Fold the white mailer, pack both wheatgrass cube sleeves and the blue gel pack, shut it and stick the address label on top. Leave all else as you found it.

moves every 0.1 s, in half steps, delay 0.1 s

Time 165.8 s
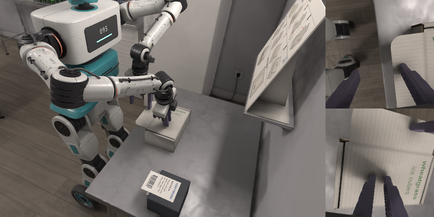C539 R514664424513595528536469588018e446580363 L483666452500600501592500462081e519563506

L523552493500500500500
L532548489
L530536490
L525528493e501516496
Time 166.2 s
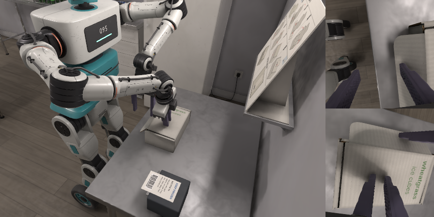C539 R514663424513595528536469588018e446580363 L487673450501600500592499462079e520568505

L510508498500500502500
L487476507500500502500
R494508501 L487442507498500498500
R494500501 L506414499496500489500
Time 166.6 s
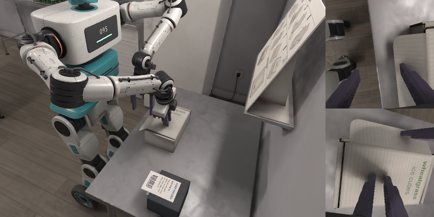C539 R514664424513595528536469588017e446580363 L485668450503600499592497462081e519563506

R502486500 L534422489494500483500e486440519
R515468493 L566450474492500481500e489460515
R530456488 L566476474493500485500
R534454487 L534492489
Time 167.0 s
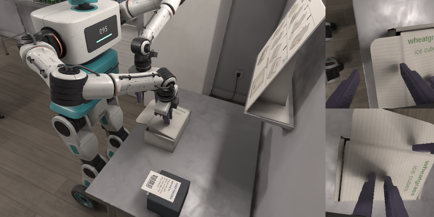C539 R517657422512595529537469588018e447578363 L496656446515599494591484462081e517554509

R544466485500500500540 L508498498
R563488477500500500540
R575508470500500500540
R578522471500500500540e542520544
